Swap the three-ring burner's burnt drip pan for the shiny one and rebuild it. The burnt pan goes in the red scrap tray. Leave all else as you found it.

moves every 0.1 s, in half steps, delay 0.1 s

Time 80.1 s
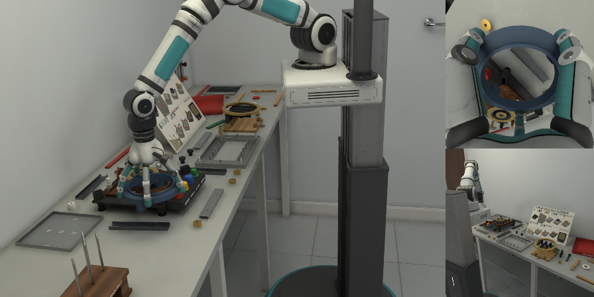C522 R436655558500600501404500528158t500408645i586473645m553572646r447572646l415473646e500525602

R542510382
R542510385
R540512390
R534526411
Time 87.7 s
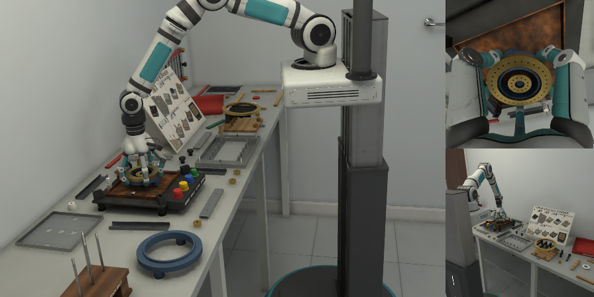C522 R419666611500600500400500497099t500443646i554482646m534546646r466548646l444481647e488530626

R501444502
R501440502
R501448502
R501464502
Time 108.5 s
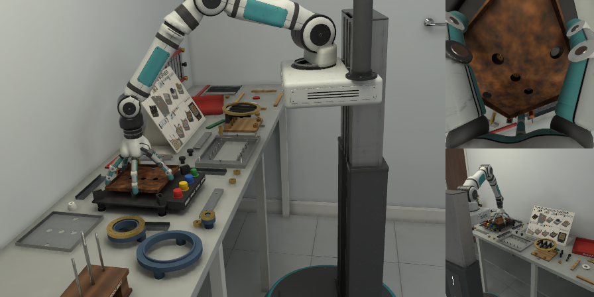C522 R417668611500600500404500528158t500391634i598469638m558586637r442587637l400468637e486533627

R558468488
R577486483
R580494481m487473511r512474511
R566496485
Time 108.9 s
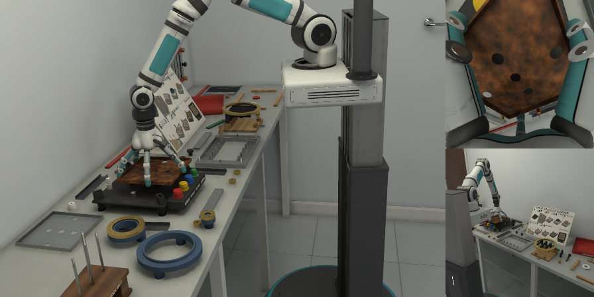C522 R432663607499600500404499528158t500391633i598469638m558586637r442586637l400468637e494520624

R544496492
R522498498
hold
hold
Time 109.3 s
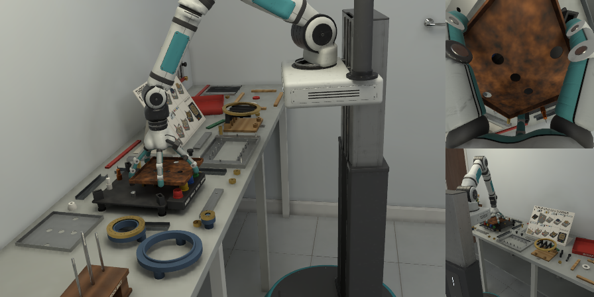C522 R438663606500600500404499528158t500391633i598469638m558586637r442586637l400468637e496518623

Rm488472511r511473511l527507511
hold
B499496500
B497489500
B495480500
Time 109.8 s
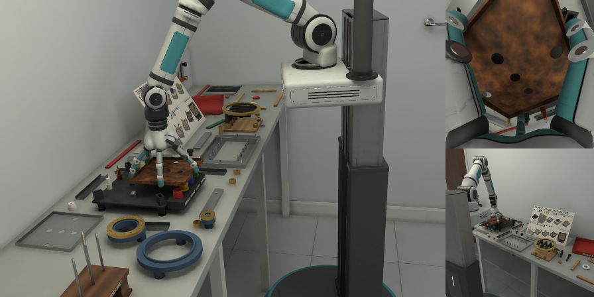C522 R438663606500600500404500528158t500390633i598468638m558586638r442586637l400468637e496518624

B493471500
B492463500
B490456500
B489451500
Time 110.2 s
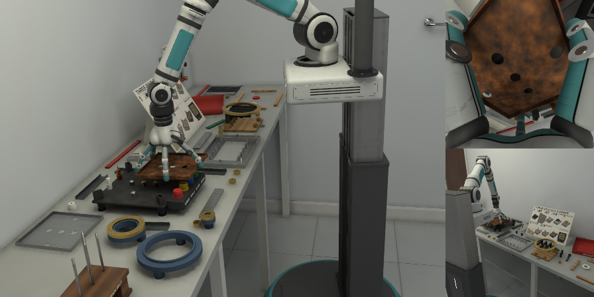C522 R442663620500600500404500528158t500390633i598468638m558586638r442586637l400468637e501517640

R503496501 B487445500
Rt500524511i473507510m489472510r510473510 B486441501
B485437501
B485435500
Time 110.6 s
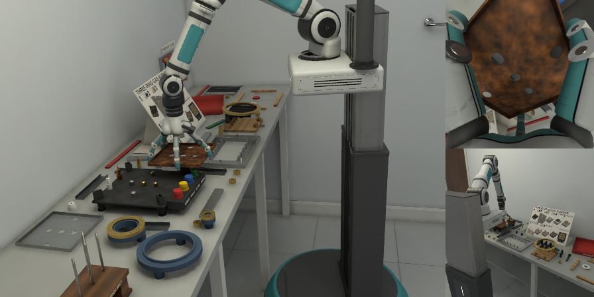C522 R449663640500600500404500528158t500390633i598468638m558586638r442586637l400468637e507517658

B485433500
B485433500
B484433500
Rm490473510r509474510 B484435500
